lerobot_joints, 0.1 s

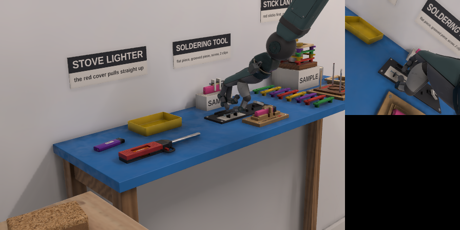R joints -27 26 121 -9 15, 531 268 19, 2 19 -98, 96 26 7, 6, tips 17 32 107, 18 62 108, 6 44 74. Torso joints 569. Base. Camera -535 919 391, 88 -39 -29, -41 -91 -4
{"j1.pos": -27.2, "j2.pos": 26.0, "j3.pos": 121.2, "j4.pos": -9.2, "j5.pos": 15.1, "grip.pos": 6, "thumb_x.pos": 17.4, "thumb_y.pos": 31.7, "thumb_z.pos": 106.6, "index_x.pos": 17.7, "index_y.pos": 62.3, "index_z.pos": 108.3, "middle_x.pos": 6.1, "middle_y.pos": 43.6, "middle_z.pos": 74.5, "t1.pos": 568.5, "forward.pos": 0.0, "left.pos": 0.0, "turn_left.pos": 0.0}

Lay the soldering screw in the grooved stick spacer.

{"j1.pos": -27.2, "j2.pos": 27.0, "j3.pos": 121.4, "j4.pos": -10.4, "j5.pos": 14.4, "grip.pos": 6, "thumb_x.pos": 17.5, "thumb_y.pos": 31.5, "thumb_z.pos": 106.6, "index_x.pos": 17.4, "index_y.pos": 62.4, "index_z.pos": 108.2, "middle_x.pos": 6.0, "middle_y.pos": 44.1, "middle_z.pos": 74.3, "t1.pos": 568.6, "forward.pos": -0.1, "left.pos": 0.0, "turn_left.pos": 0.0}
